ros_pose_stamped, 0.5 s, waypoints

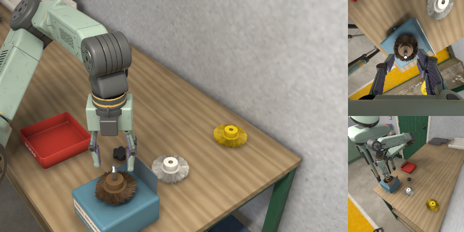R 495 -114 1025, 1 1 -100, 92 -39 0, 56. Base. Camera 312 -716 1610, 37 70 -60, 90 -44 4
pose: {position: {x: 0.4954, y: -0.1142, z: 1.0249}, orientation: {x: -0.833, y: -0.553, z: -0.005, w: 0.001}}
gripper: {position: 0.0559}
base: {forward: 0.0000, left: 0.0000, turn_left: 0.000}

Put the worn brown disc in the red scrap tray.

pose: {position: {x: 0.4943, y: -0.1147, z: 0.9709}, orientation: {x: -0.834, y: -0.552, z: -0.001, w: 0.000}}
base: {forward: -0.0005, left: 0.0000, turn_left: 0.000}
